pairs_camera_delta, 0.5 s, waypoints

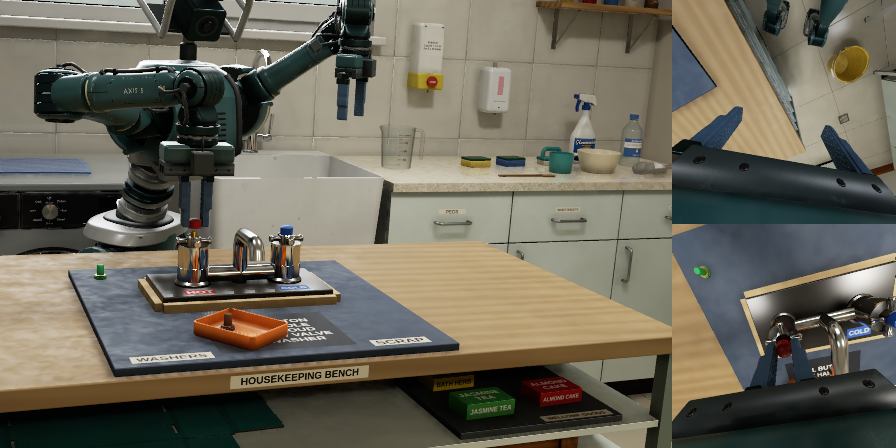R -225 -8 1545, -6 98 20, 93 -2 37, 20. L 31 -236 2048, -6 98 20, 31 -17 94, 110. Base. Camera 458, 6 -98 -20

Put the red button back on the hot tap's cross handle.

R: position x=-1 y=+14 z=+2 grip=-20 | base forward=+0 left=+0 turn_left=+0.0
